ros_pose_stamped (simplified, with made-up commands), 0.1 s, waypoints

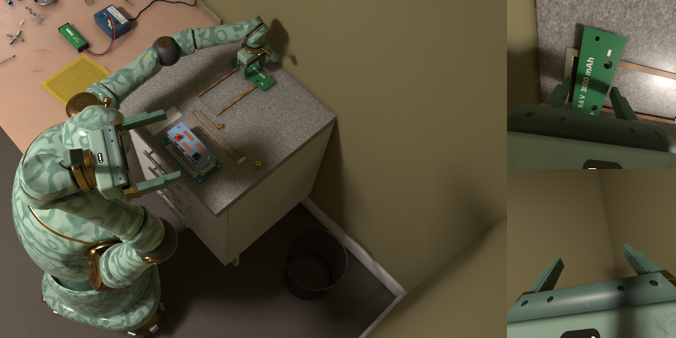R 349 -234 745, 99 3 10, 3 -100 -2, 110. L 703 414 22, 1 1 -100, -89 -45 -1, 71. Base. Camera 349 -674 1508, 15 42 -89, 96 -26 4
right_pose: {position: {x: 0.3493, y: -0.2345, z: 0.7450}, orientation: {x: -0.669, y: -0.003, z: -0.743, w: 0.018}}
right_gripper: {position: 0.1100}
left_pose: {position: {x: 0.7032, y: 0.4137, z: 0.0220}, orientation: {x: -0.853, y: 0.522, z: -0.002, w: 0.004}}
left_gripper: {position: 0.0708}
base: {forward: 0.0000, left: 0.0000, turn_left: 0.000}

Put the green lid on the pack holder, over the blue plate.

right_pose: {position: {x: 0.3490, y: -0.2339, z: 0.7450}, orientation: {x: -0.671, y: -0.002, z: -0.741, w: 0.019}}
left_pose: {position: {x: 0.7033, y: 0.4133, z: 0.0216}, orientation: {x: -0.853, y: 0.522, z: 0.001, w: 0.005}}
left_gripper: {position: 0.0498}
base: {forward: -0.0001, left: 0.0004, turn_left: 0.000}
